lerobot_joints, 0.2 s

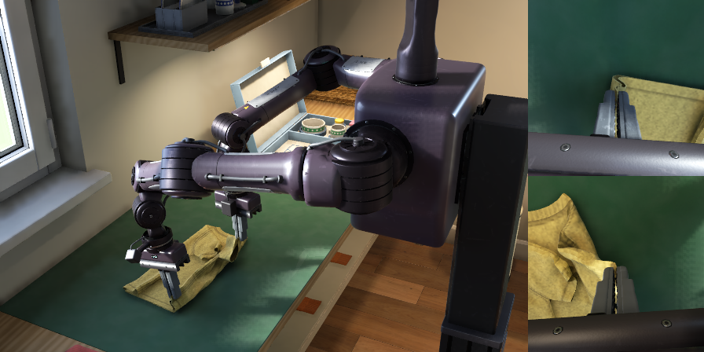R joints 86 24 -108 85 -71 0 72, 485 -101 76, -5 0 -100, -98 17 5, 2. L joints 85 11 -120 55 -71 22 41, 531 135 46, -23 2 -97, 97 -8 -23, 2. Torso joints 786. Base. Camera -205 1085 954, 41 -79 -46, -89 -45 -2
{"right_j1.pos": 86.0, "right_j2.pos": 23.7, "right_j3.pos": -108.2, "right_j4.pos": 85.1, "right_j5.pos": -71.1, "right_j6.pos": 0.3, "right_j7.pos": 71.5, "right_grip.pos": 2, "left_j1.pos": 85.4, "left_j2.pos": 10.8, "left_j3.pos": -120.3, "left_j4.pos": 55.0, "left_j5.pos": -71.3, "left_j6.pos": 22.0, "left_j7.pos": 41.3, "left_grip.pos": 2, "t1.pos": 786.0, "forward.pos": 0.0, "left.pos": 0.0, "turn_left.pos": 0.0}

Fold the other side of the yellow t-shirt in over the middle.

{"right_j1.pos": 85.7, "right_j2.pos": 22.6, "right_j3.pos": -108.5, "right_j4.pos": 81.9, "right_j5.pos": -70.9, "right_j6.pos": 1.2, "right_j7.pos": 69.7, "right_grip.pos": 0, "left_j1.pos": 85.1, "left_j2.pos": 9.6, "left_j3.pos": -120.9, "left_j4.pos": 52.5, "left_j5.pos": -71.5, "left_j6.pos": 23.1, "left_j7.pos": 40.2, "left_grip.pos": 0, "t1.pos": 786.1, "forward.pos": 0.0, "left.pos": -0.1, "turn_left.pos": 0.0}
